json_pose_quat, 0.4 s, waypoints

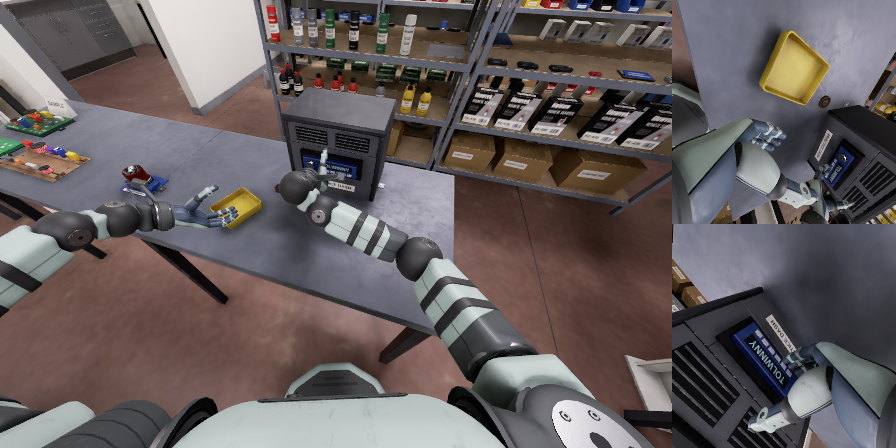R 659 8 168, 96 -27 11, 10 -4 -99, 78, tips 12 -6 104, 16 84 105, 3 86 105, -11 84 102. L 543 272 154, 57 -81 13, -7 11 99, 74, tips 12 4 104, 18 -83 105, 3 -83 105, -10 -83 102. Base. Camera 134 0 571, 61 -2 -79, -4 -100 0
{"right": {"position": [0.659, 0.008, 0.168], "rotation": [0.449, -0.405, 0.530, -0.595], "gripper": 0.078, "thumb": [0.012, -0.006, 0.104], "index": [0.016, 0.084, 0.105], "middle": [0.003, 0.086, 0.105], "ring": [-0.011, 0.084, 0.102]}, "left": {"position": [0.543, 0.272, 0.154], "rotation": [0.718, 0.627, 0.201, 0.225], "gripper": 0.074, "thumb": [0.012, 0.004, 0.104], "index": [0.018, -0.083, 0.105], "middle": [0.003, -0.083, 0.105], "ring": [-0.010, -0.083, 0.102]}, "base": [0.000, 0.000, 0.000]}

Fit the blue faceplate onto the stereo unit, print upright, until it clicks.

{"right": {"position": [0.585, -0.011, 0.164], "rotation": [0.476, -0.455, 0.525, -0.539], "gripper": 0.081, "thumb": [0.013, -0.010, 0.103], "index": [0.017, 0.089, 0.104], "middle": [0.003, 0.089, 0.105], "ring": [-0.011, 0.090, 0.102]}, "left": {"position": [0.538, 0.273, 0.157], "rotation": [0.718, 0.627, 0.198, 0.226], "ring": [-0.010, -0.083, 0.103]}, "base": [-0.001, 0.000, 0.001]}
